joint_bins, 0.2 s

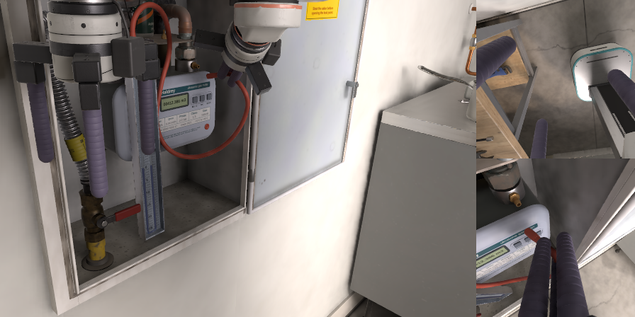R joints 155 -4 43 100 79 80 -139, 655 -36 1075, 69 -45 -57, 0 -79 62, 10. L joints 170 -6 -13 106 31 -78 6, 526 307 1045, 0 0 -100, 0 -100 0, 116. Torso joints 606. Camera 126 522 1236, 61 -69 -39, -73 -68 4

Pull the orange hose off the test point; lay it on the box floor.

129 128 128 129 128 128 128 0 128 128 128 128 128 128 128 255 128
